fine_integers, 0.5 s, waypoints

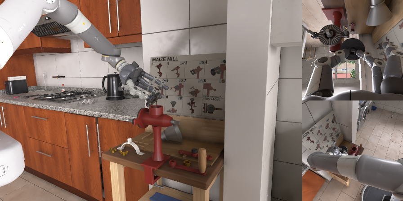R 684 -17 249, 11 -74 -66, 99 8 7, 20, tips 0 -23 175, 30 95 176, 0 20 177, -30 94 176. Base. Camera 10 -628 389, 73 66 -18, 66 -75 -4
68429,-1663,24897,16464,17386,-6690,1986,0,-2273,17477,3034,9455,17579,0,2043,17694,-3034,9440,17583,0,0,0

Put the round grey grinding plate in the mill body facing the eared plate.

65489,3601,23901,17579,10891,-5084,517,0,580,16107,3034,9463,17572,0,-2240,15307,-3034,9445,17578,1,0,-4
